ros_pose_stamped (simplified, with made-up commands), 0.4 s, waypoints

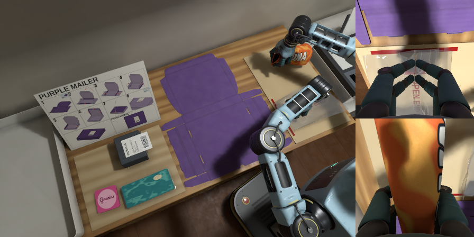R 602 -248 87, 0 2 -100, -98 21 0, 0, tips 18 -12 129, 19 5 127, -19 9 129, -19 -7 128. L 379 -156 40, 0 0 -100, 96 -26 0, 0, tips 18 8 129, 19 -6 129, -19 -8 129, -19 7 129. Base. Camera 310 518 1030, 31 -21 -93, -56 -83 0
right_pose: {position: {x: 0.6023, y: -0.2479, z: 0.0871}, orientation: {x: -0.628, y: 0.778, z: 0.008, w: 0.008}}
right_gripper: {position: 0.0004}
right_thumb: {thumb_x: 0.0182, thumb_y: -0.0120, thumb_z: 0.1293}
right_index: {index_x: 0.0186, index_y: 0.0045, index_z: 0.1272}
right_middle: {middle_x: -0.0186, middle_y: 0.0087, middle_z: 0.1285}
right_ring: {ring_x: -0.0186, ring_y: -0.0074, ring_z: 0.1282}
left_pose: {position: {x: 0.3790, y: -0.1563, z: 0.0404}, orientation: {x: 0.795, y: 0.607, z: -0.001, w: 0.001}}
left_gripper: {position: 0.0000}
left_thumb: {thumb_x: 0.0182, thumb_y: 0.0084, thumb_z: 0.1291}
left_index: {index_x: 0.0186, index_y: -0.0061, index_z: 0.1288}
left_middle: {middle_x: -0.0186, middle_y: -0.0077, middle_z: 0.1291}
left_ring: {ring_x: -0.0186, ring_y: 0.0073, ring_z: 0.1289}
base: {forward: 0.0000, left: 0.0000, turn_left: 0.000}

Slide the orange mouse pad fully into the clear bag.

right_pose: {position: {x: 0.5867, y: -0.2502, z: 0.1201}, orientation: {x: -0.635, y: 0.771, z: 0.038, w: 0.038}}
right_gripper: {position: 0.0000}
right_thumb: {thumb_x: 0.0183, thumb_y: 0.0044, thumb_z: 0.1214}
right_index: {index_x: 0.0186, index_y: -0.0158, index_z: 0.1149}
right_middle: {middle_x: -0.0186, middle_y: -0.0153, middle_z: 0.1143}
right_ring: {ring_x: -0.0186, ring_y: 0.0149, ring_z: 0.1150}
left_pose: {position: {x: 0.3849, y: -0.1291, z: 0.0694}, orientation: {x: 0.965, y: 0.264, z: -0.001, w: 0.001}}
left_thumb: {thumb_x: 0.0184, thumb_y: -0.0068, thumb_z: 0.1210}
left_index: {index_x: 0.0186, index_y: 0.0173, index_z: 0.1142}
left_middle: {middle_x: -0.0186, middle_y: 0.0183, middle_z: 0.1131}
left_ring: {ring_x: -0.0186, ring_y: -0.0187, ring_z: 0.1129}
